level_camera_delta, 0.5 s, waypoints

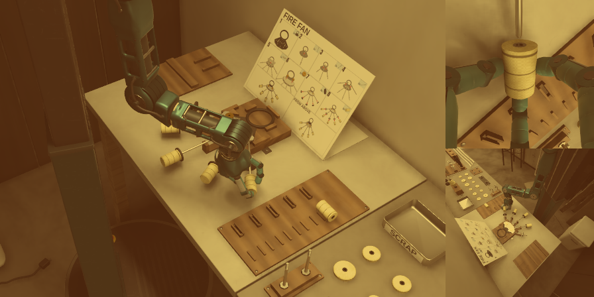R 94 1278 1108, 43 90 1, 78 -37 -50, 35, tips 0 -26 152, 22 13 152, -22 13 152. Base. Camera 1324, 1 71 70, 100 -1 0

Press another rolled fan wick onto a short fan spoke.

R500500512502500500485t500509497i491490495m507494496 B500500500
